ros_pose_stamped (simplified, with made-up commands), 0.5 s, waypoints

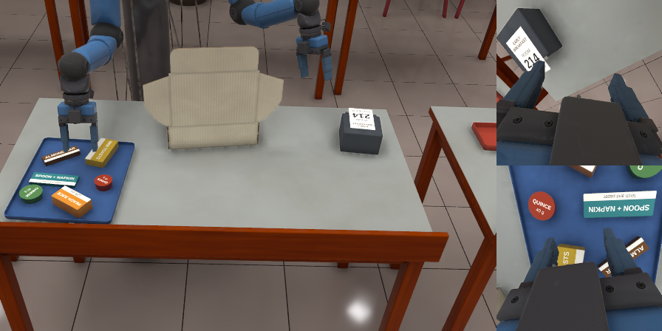R 436 -478 94, 29 -16 -94, -50 -87 0, 67. L 553 263 172, 34 3 -94, -94 -10 -34, 94. Base. Camera 1682 -820 1045, -62 46 -63, 56 83 5
right_pose: {position: {x: 0.4357, y: -0.4775, z: 0.0940}, orientation: {x: 0.953, y: -0.253, z: 0.162, w: 0.043}}
right_gripper: {position: 0.0670}
left_pose: {position: {x: 0.5527, y: 0.2627, z: 0.1720}, orientation: {x: -0.731, y: 0.660, z: -0.117, w: 0.127}}
left_gripper: {position: 0.0940}
base: {forward: 0.0000, left: 0.0000, turn_left: 0.000}

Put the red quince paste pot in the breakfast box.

right_pose: {position: {x: 0.5030, y: -0.4462, z: 0.0778}, orientation: {x: 0.966, y: -0.198, z: 0.165, w: 0.031}}
right_gripper: {position: 0.0600}
left_pose: {position: {x: 0.5526, y: 0.2627, z: 0.1707}, orientation: {x: -0.731, y: 0.660, z: -0.117, w: 0.127}}
